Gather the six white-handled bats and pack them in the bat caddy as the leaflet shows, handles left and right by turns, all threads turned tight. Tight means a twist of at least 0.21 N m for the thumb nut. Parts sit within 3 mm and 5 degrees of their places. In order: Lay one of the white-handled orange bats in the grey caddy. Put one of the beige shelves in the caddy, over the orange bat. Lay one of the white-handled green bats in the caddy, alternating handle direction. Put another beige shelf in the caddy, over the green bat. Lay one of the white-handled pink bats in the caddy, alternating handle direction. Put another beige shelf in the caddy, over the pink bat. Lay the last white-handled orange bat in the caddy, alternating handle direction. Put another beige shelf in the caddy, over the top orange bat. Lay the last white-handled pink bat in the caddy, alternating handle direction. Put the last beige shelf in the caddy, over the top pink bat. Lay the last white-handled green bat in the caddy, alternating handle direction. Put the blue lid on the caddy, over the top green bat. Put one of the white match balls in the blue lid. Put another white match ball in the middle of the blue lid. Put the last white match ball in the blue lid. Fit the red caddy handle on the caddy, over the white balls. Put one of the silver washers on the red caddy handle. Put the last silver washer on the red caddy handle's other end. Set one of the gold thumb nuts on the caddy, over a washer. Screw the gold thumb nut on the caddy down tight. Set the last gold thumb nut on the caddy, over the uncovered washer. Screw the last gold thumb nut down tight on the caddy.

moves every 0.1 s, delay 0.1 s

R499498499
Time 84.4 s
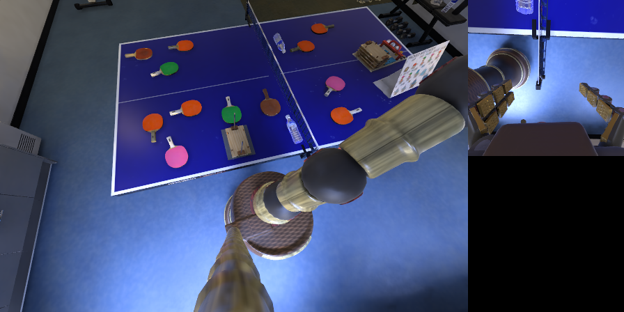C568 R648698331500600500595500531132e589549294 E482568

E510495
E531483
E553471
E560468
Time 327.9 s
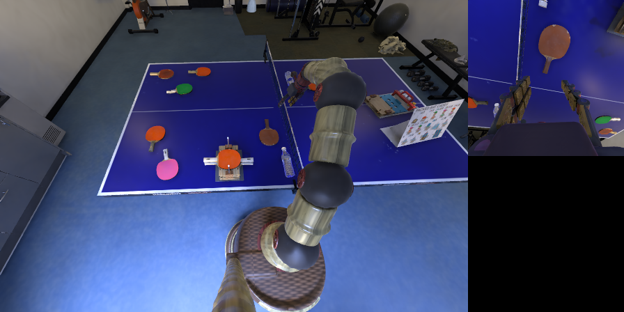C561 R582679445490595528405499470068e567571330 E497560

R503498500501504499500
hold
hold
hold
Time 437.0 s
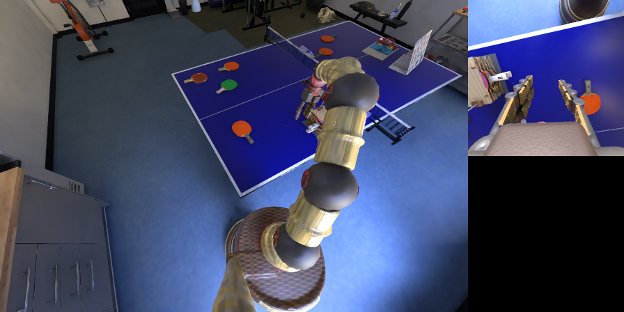C561 R602679420501600497406500466057e572569330 E497560

B489562418
B489563416
B489565415
B489565415
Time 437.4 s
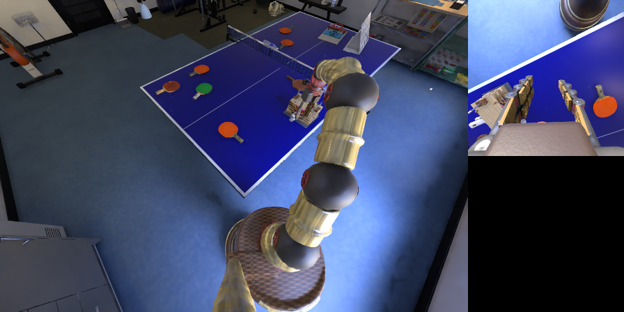C561 R602679420501600497406500466057e572570330 E497560

B489564415
B489564415
B488563416
B489562418
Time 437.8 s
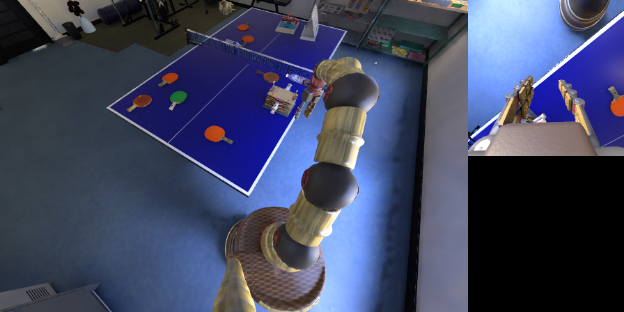C561 R602679420501600497406500466057e572570330 E497560

B489560421
B489558424
B490555427
B490552431
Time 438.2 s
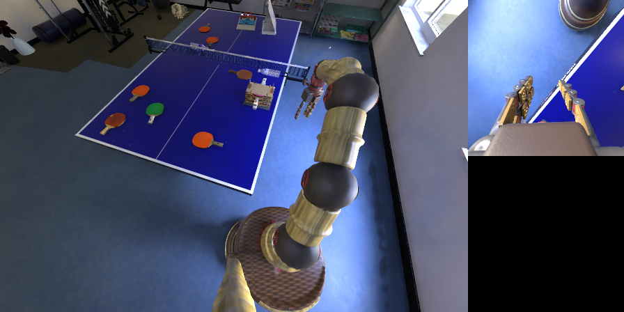C560 R602679421501600497406500466057e572570330 E497560

B491549436
B491546440
B492542445
B492537450
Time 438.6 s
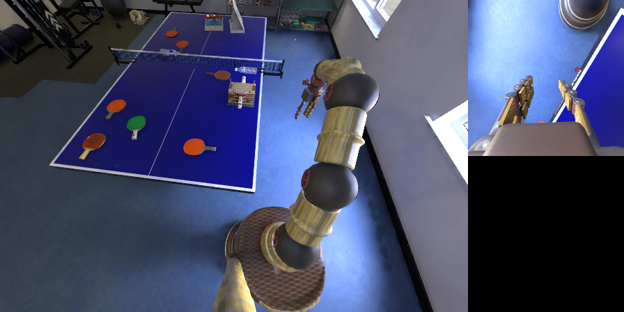C561 R602679420501600497406500466057e573570330 E497560

B493533456
B494528463
B495523469
B496519475
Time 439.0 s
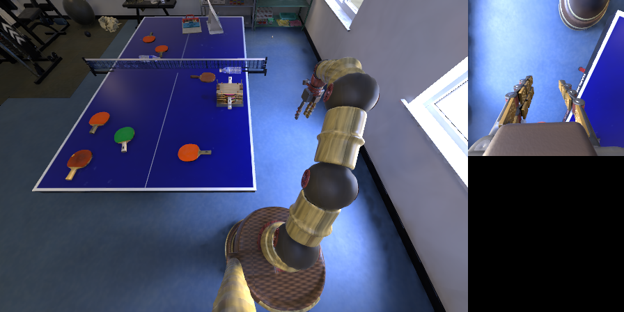C561 R602679420501600497406500466057e573569329 E497560

B497514482
B498508489
hold
hold
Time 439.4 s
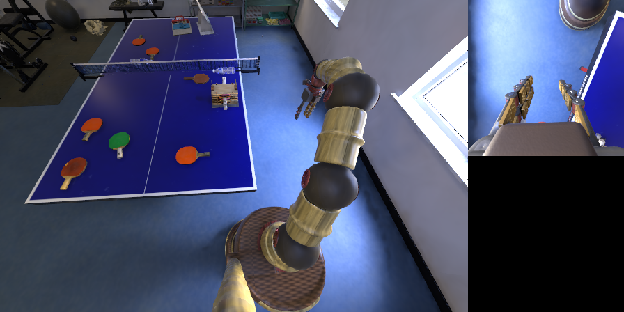C561 R602679420501600497406500466057e573569328 E497560

hold
B500501500
B500504500
B500507500
